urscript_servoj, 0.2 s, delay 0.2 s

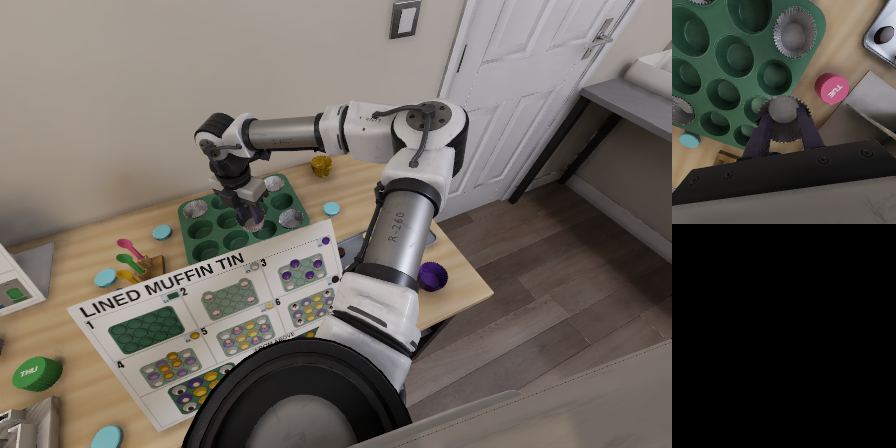R joints 45 102 -100 107 -81 78 -81, 721 56 137, -1 -1 -100, -63 -78 1, 35. Torso joints 684. Base. Head -16 52. Camera 242 -21 669, 59 -17 -79, -28 -96 0
servoj([0.7900, 1.7886, -1.7478, 1.8638, -1.4103, 1.3553, -1.4218])
rq_move(174)
set_torso([0.684])
set_base([0.000, 0.000, 0.0000])
set_head([-0.2807, 0.9084])

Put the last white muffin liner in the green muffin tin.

servoj([0.5602, 1.7314, -1.7874, 1.7604, -1.4455, 1.3373, -1.3493])
rq_move(172)
set_base([0.000, 0.000, 0.0001])
